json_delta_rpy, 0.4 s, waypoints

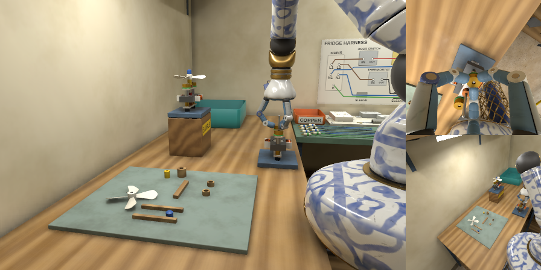R 337 -340 94, 1 0 -100, -100 -9 -1, 19, tips 0 -17 132, 17 7 133, -14 9 132. Base. Camera 211 558 290, 37 -90 -24, -92 -38 -1

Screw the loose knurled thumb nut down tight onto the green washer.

{"arm": {"position": {"x": 0.2, "y": 1.0, "z": 0.8}, "rotation": {"roll": 0.2, "pitch": -0.1, "yaw": 0.0}, "grip": 0.14, "thumb": {"thumb_x": 0.0, "thumb_y": -2.1, "thumb_z": 0.0}, "index": {"index_x": 1.1, "index_y": 1.0, "index_z": 0.1}, "middle": {"middle_x": -1.0, "middle_y": 1.1, "middle_z": 0.1}}, "base": {"forward": 0.0, "left": 0.1, "turn_left": 0.0}}
